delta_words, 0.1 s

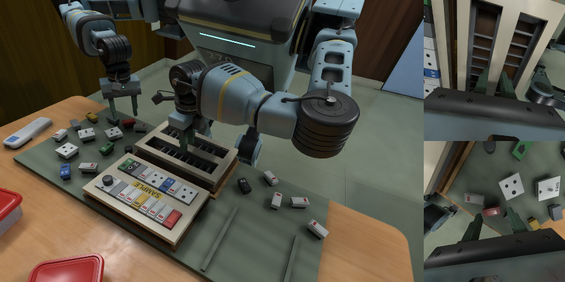R -248 442 666, 0 100 0, -90 0 -44, 54. L -32 441 527, 1 100 0, 47 0 88, 25. Base. Camera 519, 6 62 78, 100 -9 0

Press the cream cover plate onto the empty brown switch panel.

L down 6 tipaway 0 close 12
